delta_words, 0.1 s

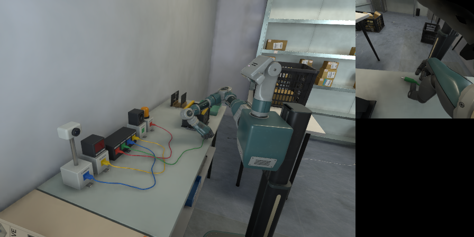R 229 613 1151, 29 87 39, 80 0 -60, 15, tips 17 26 107, 17 68 108, 6 43 74, -10 40 66, -21 39 59. Base. Camera 630, 2 39 92, 100 -5 0

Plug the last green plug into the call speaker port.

R right 1 down 3 away 1 tipaway 0 close 3t501504498i501496498m500500500r500500499l500500500 B500500500
